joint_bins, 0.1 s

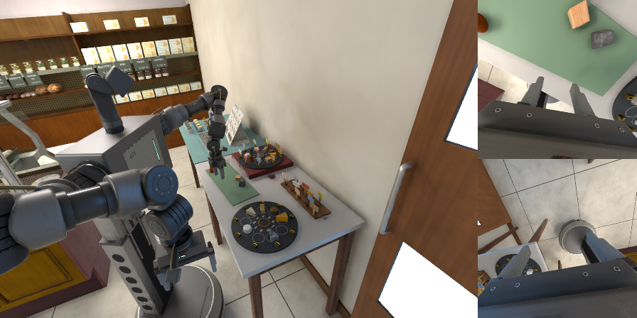R joints 136 51 -130 129 -71 19 -137, 409 -358 1143, 0 0 -100, -88 -47 0, 110. L joints 108 54 -141 144 -58 -22 39, 298 354 961, 1 0 -100, 77 -64 1, 52. Torso joints 830. Base. Camera 628 -663 1667, -17 85 -50, 99 14 -9

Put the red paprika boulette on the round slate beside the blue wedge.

128 128 128 130 128 128 130 255 130 140 126 128 125 128 117 121 129 128 128 128
